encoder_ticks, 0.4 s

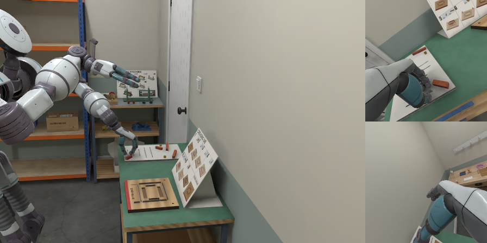R joints 104 54 -60 129 -147 102 -36, 702 -212 1435, 83 35 -43, 39 -92 2, 119, tips 21 -14 152, 30 130 154, 6 130 155. L joints 63 73 -75 121 27 -60 78, 581 364 857, 0 -1 -100, -98 -22 0, 13, tips 22 -41 153, 34 -74 155, 9 -74 154. Torso joints 521. Base. Camera 956 -1736 1729, -2 95 -30, 100 3 3
3233,2658,1360,3520,377,3210,1633,119,21,-14,152,30,130,154,6,130,155,2759,2882,1199,3427,2357,1363,2935,13,22,-41,153,34,-74,155,9,-74,154,521,0,0,2048

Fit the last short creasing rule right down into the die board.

3233,2657,1360,3520,376,3210,1633,119,21,-14,152,30,130,154,6,130,155,2756,2881,1198,3424,2352,1367,2937,11,21,-43,153,34,-73,155,9,-73,154,521,0,0,2048
